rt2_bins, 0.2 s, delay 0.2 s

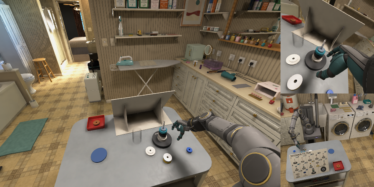R 452 -156 996, 1 34 -94, 100 -3 0, 40, tips 13 4 104, 12 75 105, 5 36 62. Base. Camera 27 138 1537, 84 -19 -51, -22 -98 0

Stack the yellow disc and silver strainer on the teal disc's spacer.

0 118 144 108 128 127 129 130 128 128 128 128 128 128 128 128 128 128 128 128
